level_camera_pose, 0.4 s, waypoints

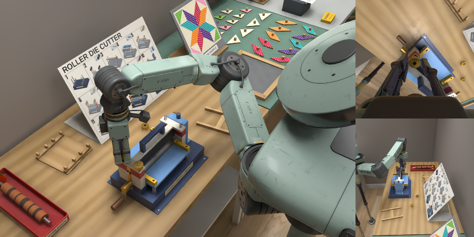R -153 841 755, 0 100 0, -18 0 98, 33. Base. Camera 1022, 0 68 73, 100 -1 0
R462710439500600500482500598033 B500500500

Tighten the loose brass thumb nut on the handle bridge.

R462710439500600500482500598021
